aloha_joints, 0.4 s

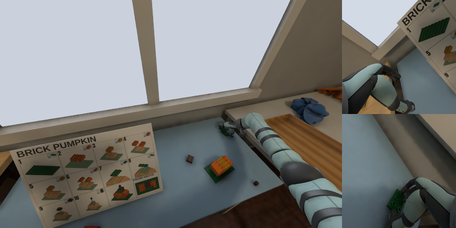R joints 57 41 -18 41 92 -70 -30, 671 -356 -1, 0 0 -100, 81 59 0, 29, tips 13 11 91, 13 68 91, 5 37 63. L joints -59 54 68 139 89 -76 59, 240 518 186, -1 0 -100, -87 -50 1, 60, tips 12 -3 104, 17 -76 105, 4 -76 105. Torso joints 181. Base. Head -1 28. Camera 192 -1 567, 77 -1 -64, -1 -100 0
[-1.021, 0.947, 1.183, 2.424, 1.560, -1.330, 1.022, 0.75, 0.012, -0.003, 0.104, 0.017, -0.076, 0.105, 0.004, -0.076, 0.105, 1.001, 0.709, -0.314, 0.719, 1.610, -1.215, -0.521, 0.36, 0.013, 0.011, 0.091, 0.013, 0.068, 0.091, 0.005, 0.037, 0.063, 0.181, 0.000, 0.000, 0.000, -0.014, 0.491]

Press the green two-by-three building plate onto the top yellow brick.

[-1.021, 0.948, 1.183, 2.424, 1.560, -1.331, 1.023, 0.75, 0.012, -0.002, 0.104, 0.017, -0.075, 0.105, 0.004, -0.076, 0.105, 1.004, 0.709, -0.314, 0.715, 1.611, -1.218, -0.521, 0.15, 0.014, 0.025, 0.088, 0.015, 0.052, 0.086, 0.005, 0.037, 0.060, 0.181, 0.000, 0.000, 0.000, -0.015, 0.491]
